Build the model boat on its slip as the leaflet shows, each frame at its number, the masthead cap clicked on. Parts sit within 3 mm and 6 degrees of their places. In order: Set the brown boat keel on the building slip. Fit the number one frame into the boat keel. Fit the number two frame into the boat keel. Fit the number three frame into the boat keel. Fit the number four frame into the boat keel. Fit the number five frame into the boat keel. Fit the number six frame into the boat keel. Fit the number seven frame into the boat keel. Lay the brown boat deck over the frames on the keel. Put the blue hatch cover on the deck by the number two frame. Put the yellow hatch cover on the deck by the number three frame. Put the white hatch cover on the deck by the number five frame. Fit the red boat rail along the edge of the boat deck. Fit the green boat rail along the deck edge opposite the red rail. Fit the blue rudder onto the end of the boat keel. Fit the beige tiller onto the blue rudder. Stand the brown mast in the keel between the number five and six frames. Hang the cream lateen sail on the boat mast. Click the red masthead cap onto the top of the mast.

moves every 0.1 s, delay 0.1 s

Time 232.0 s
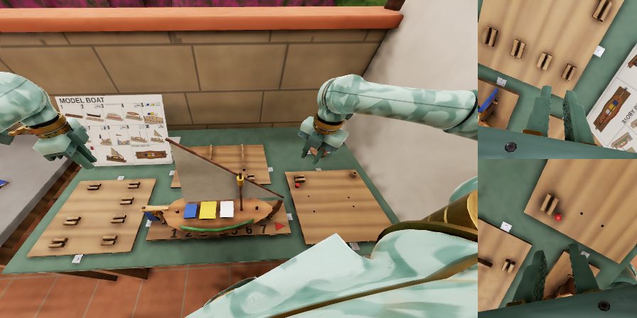C549 R559603335502600499573499432028e620540300 L388595328500600501474499597016e385545255 E476549

R503552501500487501500
R502550500500487501500
R501545500500488501500
R501538500501491501500
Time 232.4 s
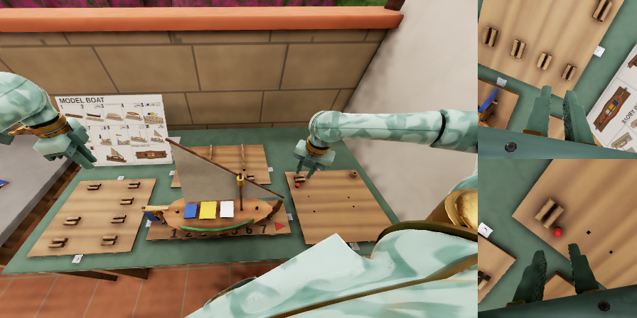C549 R560626335501600498586499449028e618546302 L388595328500600501474499597016e385545255 E476549

R500528500501494500500
R499520499500496500500
R499510499
hold
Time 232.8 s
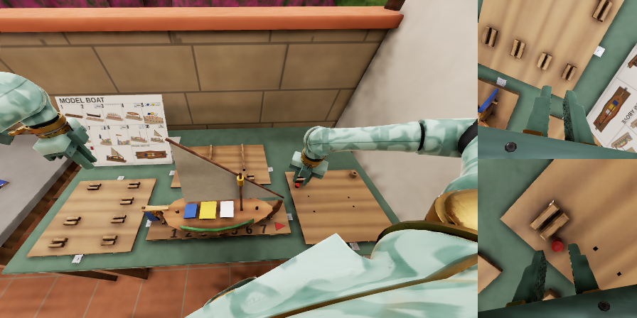C549 R560636335501600498589499455028e616549304 L388595328500600501474499597016e386545255 E476549

R500500500
hold
R500501500
R500506500
R501512500501500501500
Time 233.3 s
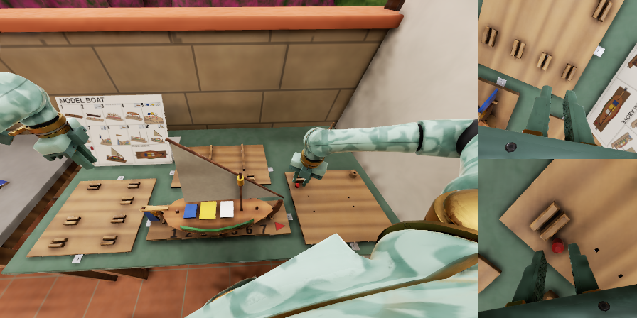C549 R560636335500600499589499455028e616549304 L388595328500600501474499597016e386545255 E476549

R501514499
R501513499
R500509500
R499505499e497498504
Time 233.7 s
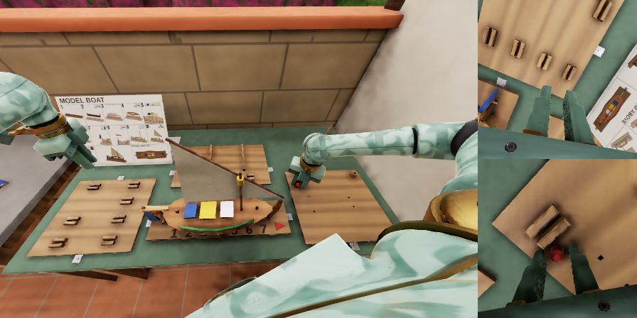C549 R561641335500600499589500455028e615551305 L388595328500600501474499597016e386545255 E476549

R500502499e497499503
hold
hold
R500499500500500500472
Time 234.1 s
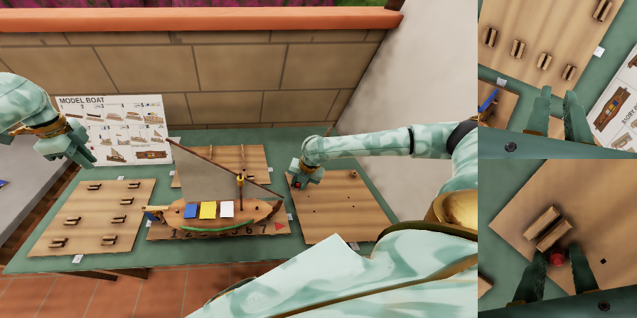C549 R560643335500600499589500455028e614551306 L388595328500600501474499597016e386545255 E476549

hold
hold
hold
R500498500
R500488499500502500500
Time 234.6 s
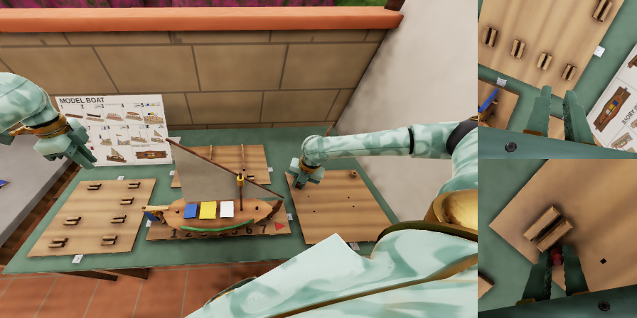C549 R560643335500600499589500455015e614551306 L388595328500600501474499597016e386545255 E476549

R500476499500504500500
R500463499500507500500
R500455499500510499500
R498450499500512499500
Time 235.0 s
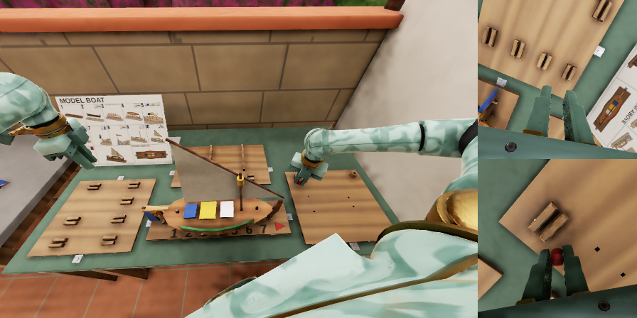C549 R560634335500600500586500450015e617548303 L388595328500600501474499597016e386545255 E476549

R497448499500512500500
R497448498499512500500
R496447497499512500500
R494447497499512500500
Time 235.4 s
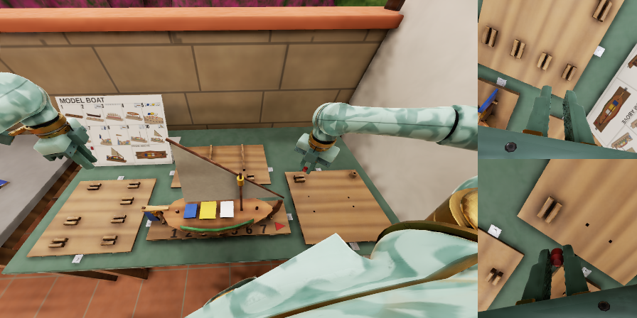C549 R559610335500600500575500434015e621542299 L388595328500600501474499597016e386545255 E476549

R493449497499512499500
R491452496500512499500
R489455496500511500500
R488460495499509500500
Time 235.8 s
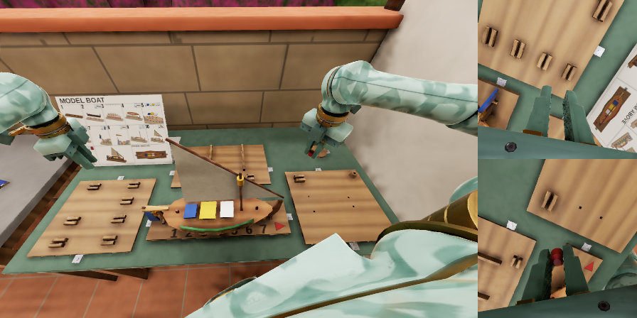C549 R556589334501600501563500422015e619539301 L388595328500600501474499597016e386545255 E476549

R487464494499509500500
R485470494500508500500e489488514
R484474494500507500500e487486515
R482478493499507499500
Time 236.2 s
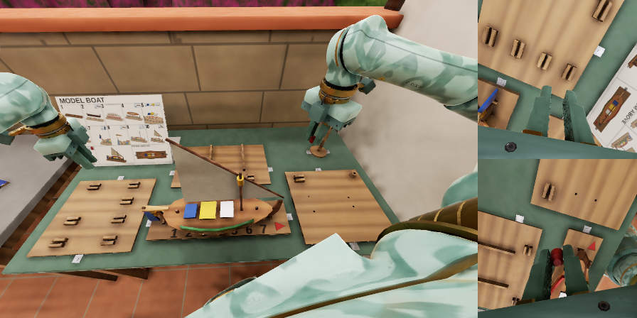C549 R551575332501600501553500415015e615534306 L388595328500600501474499597016e386545255 E476549

R481483492499506500500
R478488491500506500500
R474493489500507500500
R467497486500508500500
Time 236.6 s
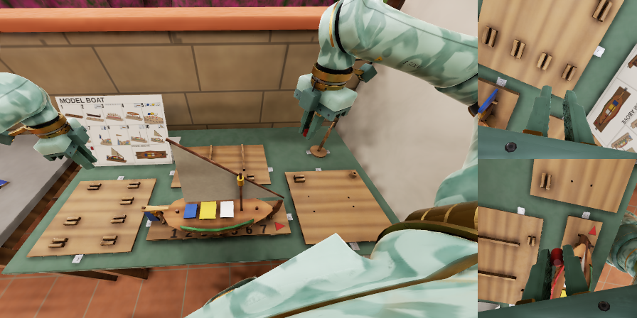C549 R542568328502600501544500410015e608530313 L388595328500600501474499597016e386545255 E476549

R460499483500510500500
R455499479500511500500
R454500476500512501500
R455500473500512501500
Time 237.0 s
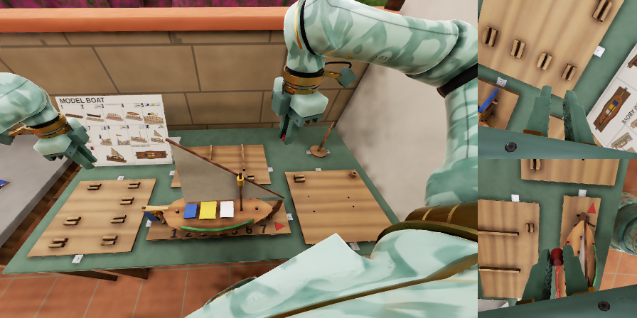C549 R525568321503600501530500405015e592523322 L388595328500600501474499597016e386545255 E476549

R459500471500511501500
R465500471500510501500
R470501473500509501500
R477505478499508501500
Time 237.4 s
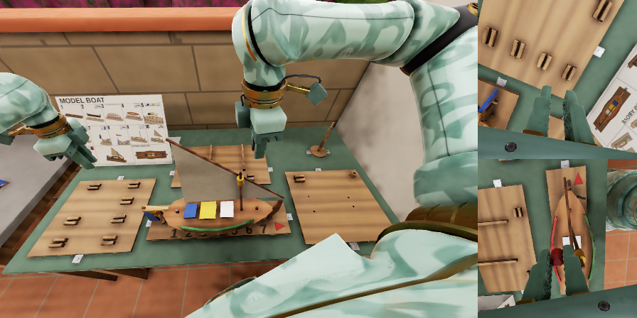C549 R509568310504600501514501401015e575516327 L388595328500600501474499597016e386545255 E476549

R482508482499506501500
R489510489500504501500
R495510495500503501500
R499507499
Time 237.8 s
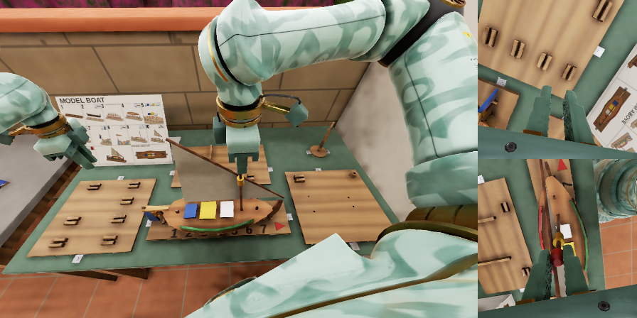C549 R503571304503600501507501400015e569516328 L388595328500600501474499597016e386545255 E476549

hold
hold
hold
hold
R501501499500499499500
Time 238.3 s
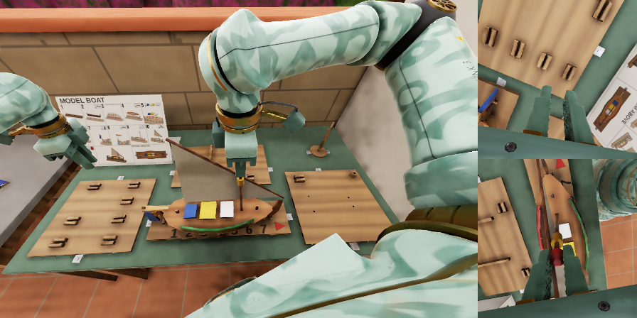C549 R502573304503600501505500400015e568517329 L388595328500600501474499597016e386545255 E476549

R502503500
R501504500
R501504500
R500503499
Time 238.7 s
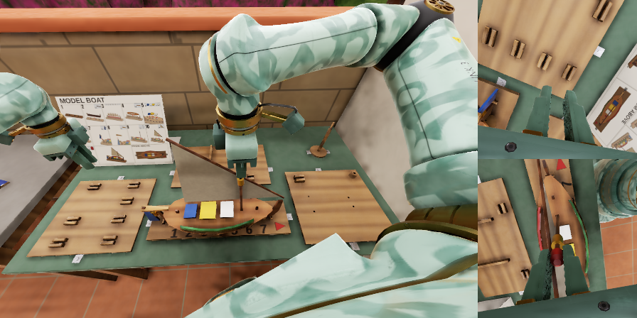C549 R503575304504600500506500400015e568518329 L388595328500600501474499597016e386545255 E476549

R500503499
hold
R501502500
hold
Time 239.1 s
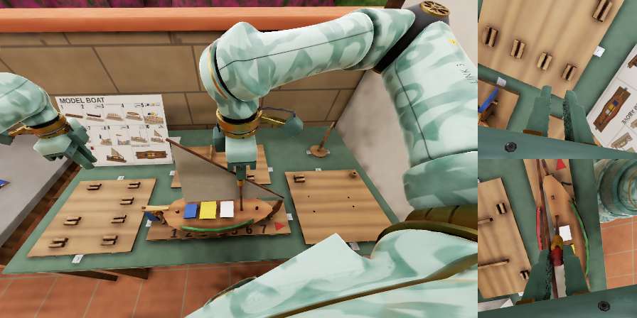C549 R503576304504600500506500400015e568518329 L388595328500600501474499597016e386545255 E476549

hold
hold
R500501499
R500503499
R500504500
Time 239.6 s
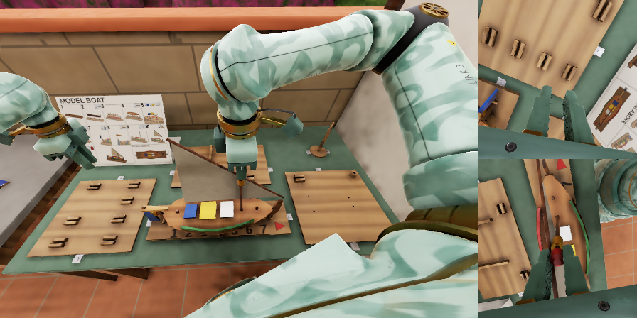C549 R503576304504600500506500400015e568519329 L388595328500600501474499597016e386545255 E476549

R500504500
R500504500
R501505499
hold
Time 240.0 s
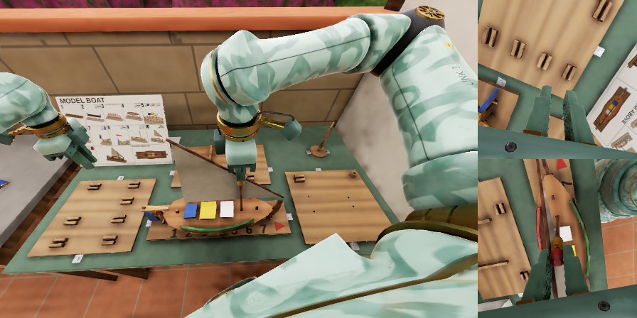C549 R503578304504600501506500400015e568520330 L388595328500600501474499597016e386545255 E476549

R501502500
R500500500
hold
hold
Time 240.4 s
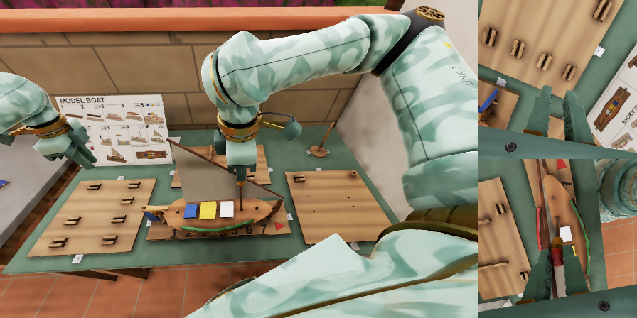C549 R503578304504600500506500400015e568520330 L388595328500600501474499597016e386545255 E476549

hold
R501501500500500500513
hold
hold
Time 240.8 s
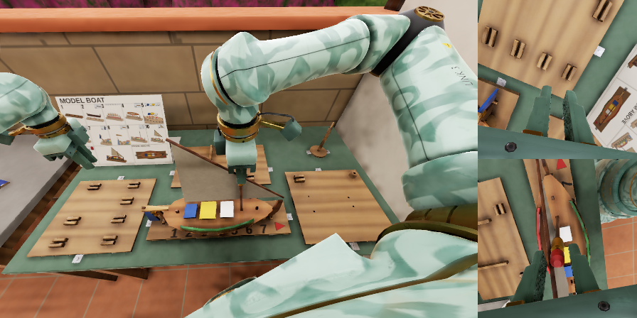C549 R503578304504600500506500400028e568520330 L388595328500600501474499597016e386545255 E476549

R500499499
R500494499
R499485499
R501481502
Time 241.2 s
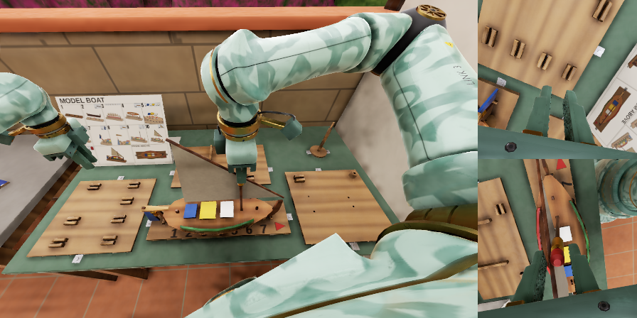C549 R503576304504600500506500400028e568519329 L388595328500600501474499597016e386545255 E476549

R506483505
R515488511
R525492520
R533495526
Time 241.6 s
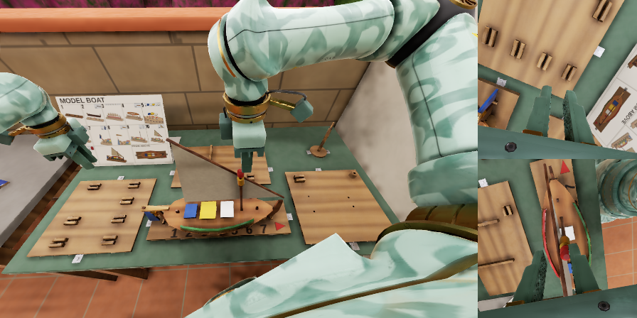C549 R508570309503600500506500400028e576516327 L388595328500600501474499597016e386545255 E476549

R537497530500500501500
R537498529
R534499525
R532500520
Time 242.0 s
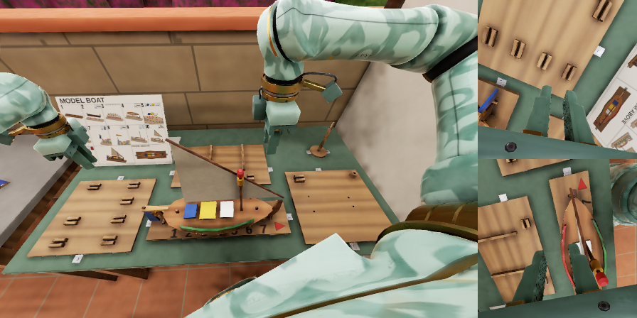C549 R523569320502600500506500400028e593522321 L388595328500600501474499597016e385545255 E476549

R531500516
R532500513
R534500509
R535500505500500500500
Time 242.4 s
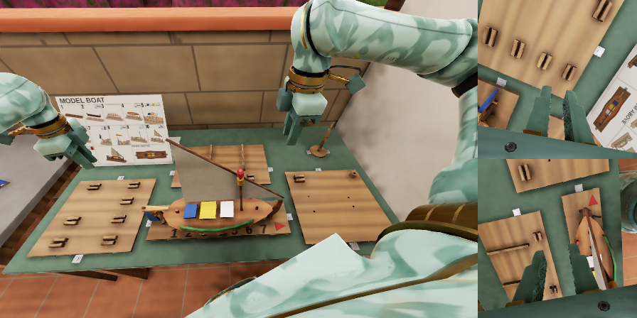C549 R536569326502600500507500400028e605526314 L388595328500600501474499597016e386545255 E476549

R535499501
R536499498
R537500494
R537500491500500500500
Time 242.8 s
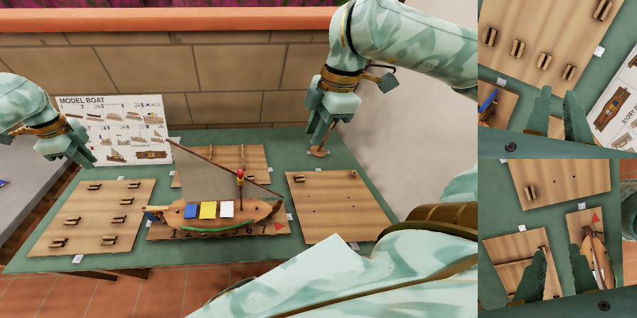C549 R551569325501600500507500400028e617531303 L388595328500600501474499597016e386545255 E476549

R536500490
R531500491
R524499493
R514499495
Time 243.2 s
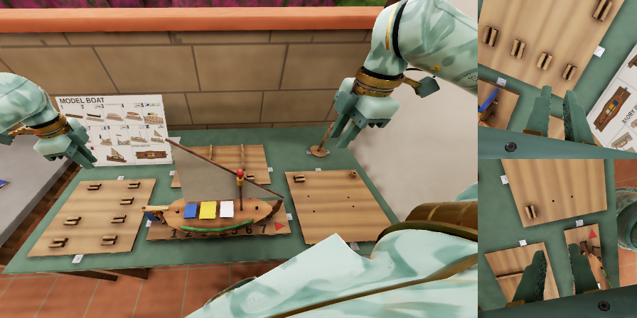C549 R564569322500600500507500400028e625537292 L388595328500600501474499597016e385545255 E476549

R506500497
hold
hold
hold
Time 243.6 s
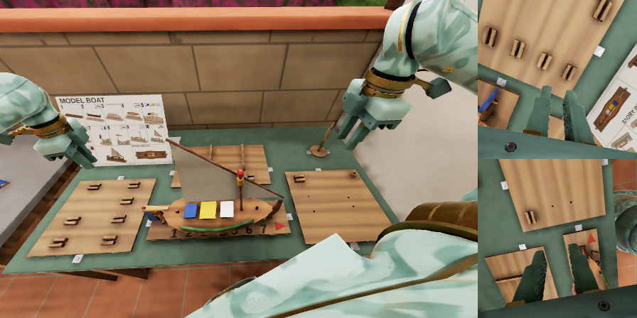C549 R566569321501600500507499400028e626538290 L388595328500600501474499597016e386545255 E476549

hold
hold
hold
hold
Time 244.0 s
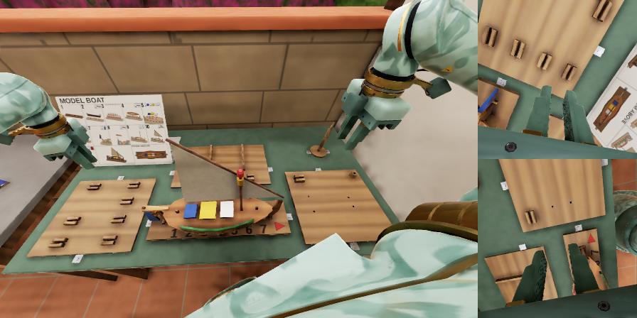C549 R566569321501600499507499400028e626538291 L388595328500600501474499597016e386545255 E476549

hold
hold
hold
hold
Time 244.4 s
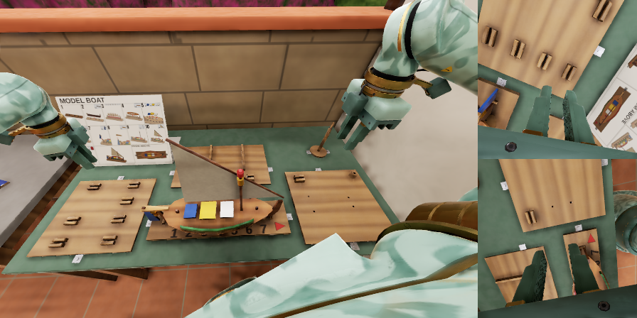C549 R566569321501600499507499400028e626538291 L388595328500600501474499597016e386545255 E476549

done
